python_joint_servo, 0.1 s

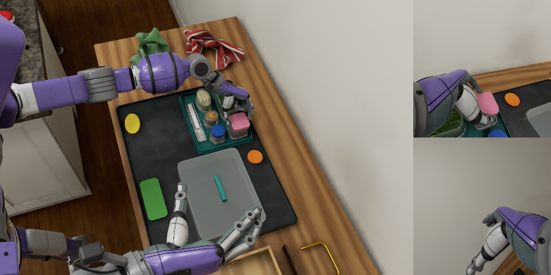R joints 68 68 -6 139 -128 67 -53, 461 -208 1378, 65 75 -13, 76 -64 7, 96, tips 15 -12 123, 21 106 124, 4 106 125, -13 107 122. L joints 80 23 -38 38 75 -51 1, 706 194 937, 0 -53 -85, -100 0 0, 36, tips 16 -11 125, 15 -79 125, 6 -45 63, -10 -42 56. Torso joints 479. Base. Camera 361 -395 1897, 20 49 -85, 95 -32 4
right.servo_j([1.181, 1.194, -0.099, 2.428, -2.237, 1.175, -0.927])
right.gripper.move(0.096)
right.move_thumb(0.015, -0.012, 0.123)
right.move_index(0.021, 0.106, 0.124)
right.move_middle(0.004, 0.106, 0.125)
right.move_ring(-0.013, 0.107, 0.122)
left.servo_j([1.395, 0.407, -0.664, 0.655, 1.315, -0.887, 0.012])
left.gripper.move(0.036)
left.move_thumb(0.016, -0.011, 0.125)
left.move_index(0.015, -0.079, 0.125)
left.move_middle(0.006, -0.045, 0.063)
left.move_ring(-0.010, -0.042, 0.056)
torso.move(0.479)
base.move(0.000, 0.000, 0.000)

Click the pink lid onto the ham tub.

left.servo_j([1.387, 0.410, -0.664, 0.664, 1.313, -0.880, 0.014])
left.gripper.move(0.020)
left.move_thumb(0.016, -0.034, 0.121)
left.move_index(0.017, -0.057, 0.121)
